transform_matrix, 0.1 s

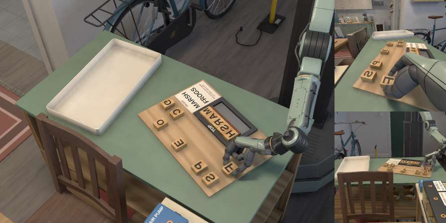R 763 -93 836, 50 -30 -81, -50 -86 1, 16, tips 20 31 148, 21 81 150, 8 52 86, -13 48 75. Camera 1613 183 2130, -57 -35 -75, -46 88 -6
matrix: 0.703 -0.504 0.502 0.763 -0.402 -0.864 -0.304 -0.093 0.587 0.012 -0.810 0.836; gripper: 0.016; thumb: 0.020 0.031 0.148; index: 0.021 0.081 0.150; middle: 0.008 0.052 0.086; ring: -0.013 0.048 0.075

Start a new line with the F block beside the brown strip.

matrix: 0.703 -0.504 0.502 0.763 -0.402 -0.864 -0.304 -0.092 0.587 0.012 -0.810 0.848; gripper: 0.002; thumb: 0.020 0.040 0.146; index: 0.021 0.071 0.148; middle: 0.008 0.052 0.082; ring: -0.013 0.048 0.072
